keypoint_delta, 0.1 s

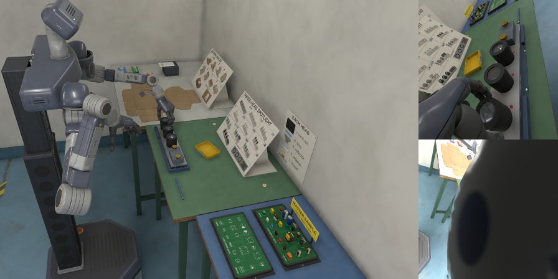R -279 738 1016, 0 100 0, 42 -1 91, 96, tips 15 -12 123, 21 106 124, 4 106 125, -13 107 122, -28 104 102. L -188 1019 1616, -1 100 0, -78 -1 63, 66, tips 15 -6 125, 24 -87 125, 6 -87 126, -10 -40 65, -21 -39 59. Base. Camera 1106, 4 57 82, 100 -7 0

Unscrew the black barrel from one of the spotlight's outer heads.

R501500500499500500499500500t500500500i500500500r500500500 L500500500534500518471499479t500500500i500500500m500500500r500500500l500500500 B500500500
